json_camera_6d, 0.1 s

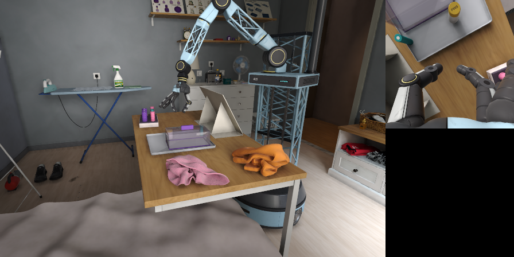R -85 -127 1448, -8 100 0, -96 -8 25, 32, tips 0 -28 176, 30 125 157, 0 27 178, -30 125 157. Base. Camera 1223, 0 -95 -30
{"arm": {"position": [-0.085, -0.127, 1.448], "rotation": [-0.250, -0.021, -0.968, -0.965, -0.081, 0.251], "gripper": 0.032, "thumb": [0.000, -0.028, 0.176], "index": [0.030, 0.125, 0.157], "middle": [0.000, 0.027, 0.178], "ring": [-0.030, 0.125, 0.157]}, "base": [0.000, 0.000, 0.000]}

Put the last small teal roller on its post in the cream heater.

{"arm": {"position": [-0.041, -0.103, 1.414], "rotation": [-0.233, 0.091, -0.968, -0.971, -0.067, 0.228], "gripper": 0.031, "thumb": [0.000, -0.028, 0.176], "index": [0.030, 0.124, 0.157], "middle": [0.000, 0.027, 0.178], "ring": [-0.030, 0.125, 0.157]}, "base": [0.000, 0.000, 0.000]}
